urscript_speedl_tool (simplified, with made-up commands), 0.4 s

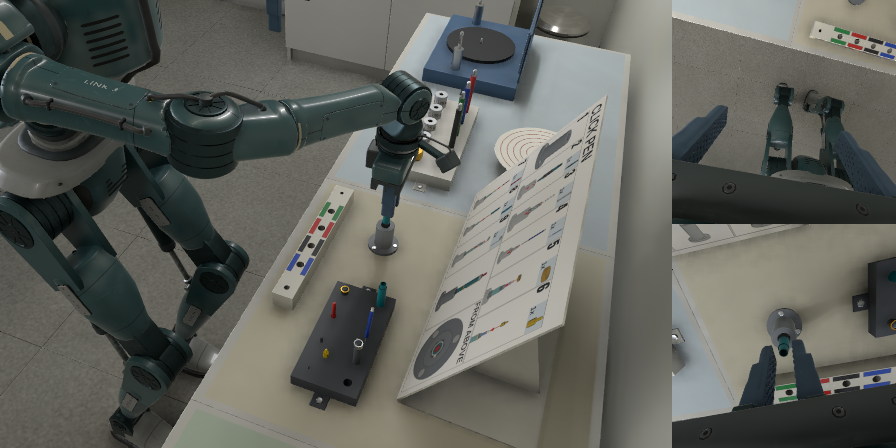R 117 701 754, 1 100 1, -35 1 -94, 18. L -56 465 962, 0 100 0, -35 0 -94, 110. Base. Camera 803, 3 70 71, 100 -4 0

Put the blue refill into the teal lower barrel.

right: speedl(in_tool([0.026, 0.128, -0.063, -0.02, -0.02, 0.00]), a=5)
right: rq_move(213)
left: speedl(in_tool([0.000, 0.000, 0.000, 0.00, 0.00, 0.00]), a=5)
left: rq_move(0)
set_base([0.000, 0.000, 0.000])
